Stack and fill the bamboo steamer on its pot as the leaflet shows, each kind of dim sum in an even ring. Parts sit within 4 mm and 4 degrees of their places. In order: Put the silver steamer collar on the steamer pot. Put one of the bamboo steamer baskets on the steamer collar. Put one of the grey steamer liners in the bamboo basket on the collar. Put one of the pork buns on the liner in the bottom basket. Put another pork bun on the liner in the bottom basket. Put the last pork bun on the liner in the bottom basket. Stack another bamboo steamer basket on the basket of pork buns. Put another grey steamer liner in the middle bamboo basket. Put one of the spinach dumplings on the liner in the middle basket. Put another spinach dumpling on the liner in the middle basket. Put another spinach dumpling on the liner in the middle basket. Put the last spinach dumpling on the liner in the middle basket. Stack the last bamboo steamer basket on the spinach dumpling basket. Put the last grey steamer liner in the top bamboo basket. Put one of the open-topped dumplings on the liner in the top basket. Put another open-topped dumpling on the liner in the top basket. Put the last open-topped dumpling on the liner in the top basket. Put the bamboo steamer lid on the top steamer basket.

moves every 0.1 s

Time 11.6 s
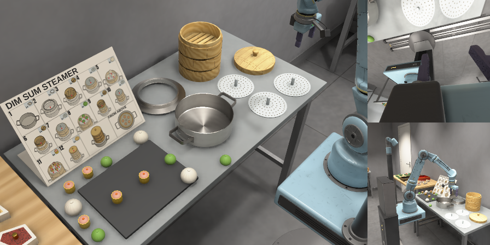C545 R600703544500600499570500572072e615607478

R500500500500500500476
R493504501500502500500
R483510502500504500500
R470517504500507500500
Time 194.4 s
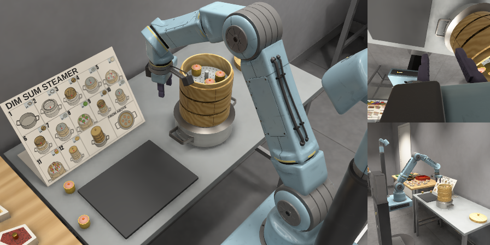C545 R484708481501600500535499594048e535619432

R462531476
R462530476500499501500
R462530477500498501500
R463529477
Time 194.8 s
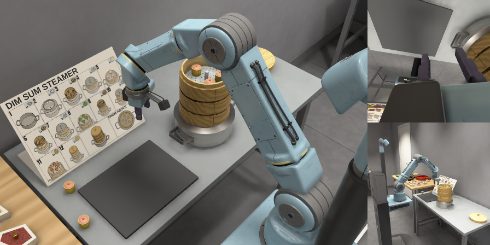C545 R468721471501600500532500595048e523626432

R462530476500498500500
R462529476
R462529477500499500500
R462530477500498501500
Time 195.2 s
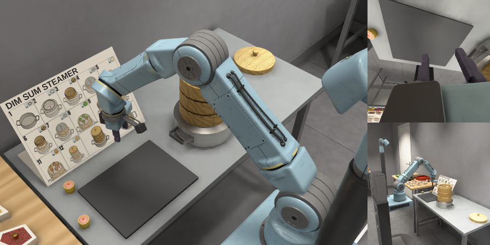C545 R451734460501600500530499595048e509636431

R463530477
R463530476500499500500
R462530476500498500500
R462530476
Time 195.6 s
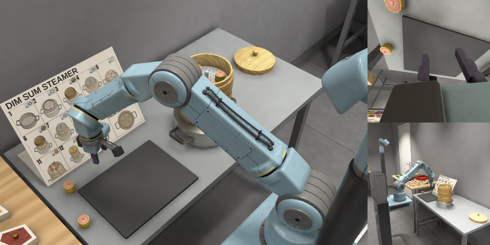C545 R434748449501600500527500596048e496649427

R463529477500499500500
R464529478500498500500
R469525481
R478518487
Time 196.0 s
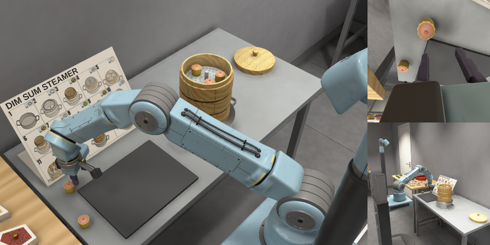C545 R419760440502600500525500597048e485665422

R487510492
R493505496
R497502498
hold
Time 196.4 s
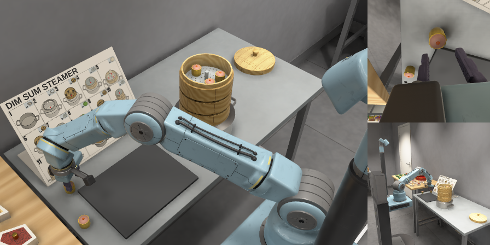C545 R415763437501600500525499597048e482670420

hold
hold
R493507503500499501500
R486514505
